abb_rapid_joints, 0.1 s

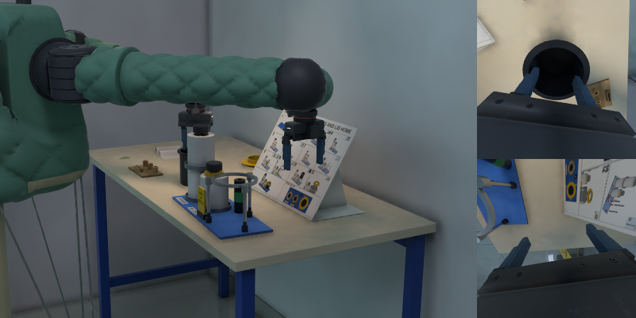R joints 93 65 -103 113 -93 80 -38, 702 -376 182, 0 0 -100, 100 -7 0, 110. L joints 89 45 -103 111 84 -78 -72, 713 162 129, -1 0 -100, -66 75 1, 66. Torso joints 682. Base. Camera -720 -1828 697, 61 75 -24, 78 -63 0
T_ROB_R: MoveAbsJ [93.5,64.6,-102.6,112.6,-92.7,80.3,-38.1], vmax, fine, tool0;
T_ROB_R: g_MoveTo 109.6;
T_ROB_L: MoveAbsJ [88.8,44.6,-102.8,110.8,84.2,-77.5,-71.9], vmax, fine, tool0;
T_ROB_L: g_MoveTo 65.7;
Set_torso [682.0];
Set_base [0.0,0.0,0.0];

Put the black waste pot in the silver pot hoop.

T_ROB_L: MoveAbsJ [87.8,44.3,-104.0,110.2,82.5,-75.9,-71.8], vmax, fine, tool0;
Set_base [0.0,-0.1,0.0];
